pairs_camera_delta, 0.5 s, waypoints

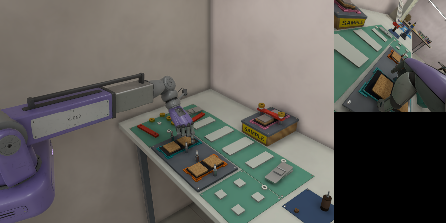R 78 104 1251, 6 87 50, 55 39 -74, 49, tips 15 1 123, 15 94 121, 6 36 87, -9 32 78, -18 33 70. Base. Camera 766, -7 -86 -50

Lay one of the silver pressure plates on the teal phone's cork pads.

position x=+0 y=-1 z=+0 rotation rx=+0.0 ry=+0.3 rz=-0.6 grip=+15 thumb thumb_x=+0 thumb_y=-10 thumb_z=-1 index index_x=+1 index_y=+9 index_z=-3 middle middle_x=+0 middle_y=+0 middle_z=+0 ring ring_x=+0 ring_y=+0 ring_z=+0 little little_x=+1 little_y=+0 little_z=+0 | base forward=+0 left=+0 turn_left=+0.0
